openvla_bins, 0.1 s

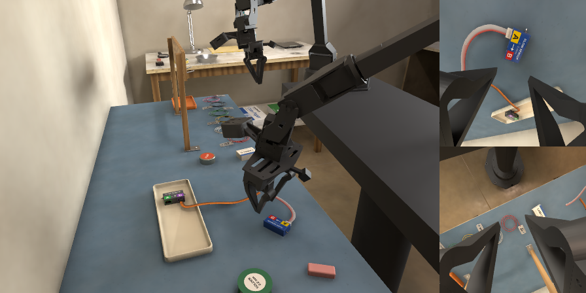R 106 -190 890, 18 94 30, 4 30 -95, 37. L 83 103 596, -15 83 53, -60 35 -72, 46. Camera 418, -4 -89 -45

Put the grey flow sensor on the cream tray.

128 128 128 128 128 128 143 132 130 126 129 133 129 178
